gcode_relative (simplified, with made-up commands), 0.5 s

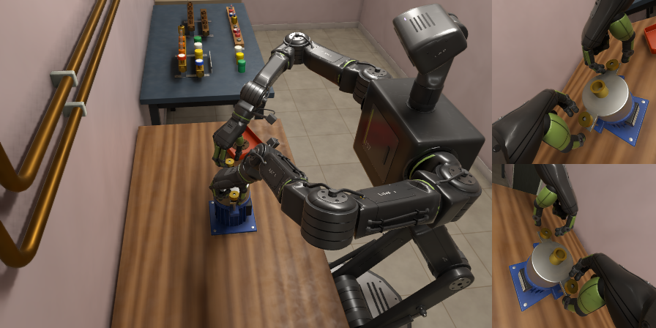R 470 -191 963, 0 0 -100, 83 56 0, 39, tips 15 19 124, 24 73 125, 6 73 126, -10 40 66, -21 39 60. L 485 -31 964, 1 1 -100, -85 53 0, 40, tips 14 -18 124, 23 -73 125, 6 -73 125, -10 -40 66, -21 -39 60. Base. Camera 552 734 1772, -11 -74 -66, -99 13 2

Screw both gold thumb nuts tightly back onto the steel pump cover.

T1 G91 G1 X1.5 Y-0.5 Z-0.2 A0.0 B0.0 C0.0 S37.9
T2 G91 G1 X-10.3 Y-12.2 Z-0.4 A0.0 B0.0 C0.0 S38.2
